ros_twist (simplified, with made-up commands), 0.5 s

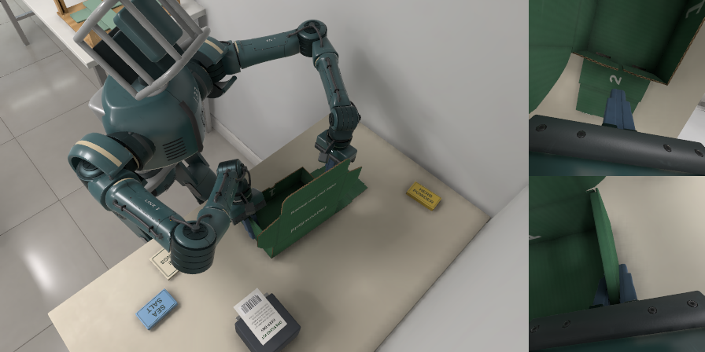R 372 -75 28, 47 -23 -85, -41 -91 2, 9. L 487 177 107, 2 -8 -100, -95 32 -4, 0. Base. Camera 612 -520 1046, -25 51 -82, 88 47 3

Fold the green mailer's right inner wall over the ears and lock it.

right_twist: {linear: {x: -0.006, y: -0.012, z: 0.000}, angular: {x: 0.00, y: 0.00, z: 0.00}}
right_gripper: {position: 0.001}
left_twist: {linear: {x: 0.035, y: 0.107, z: -0.018}, angular: {x: -0.10, y: -0.07, z: 1.15}}
left_gripper: {position: 0.000}
cmd_vel: {linear: {x: 0.000, y: 0.000}, angular: {z: 0.000}}
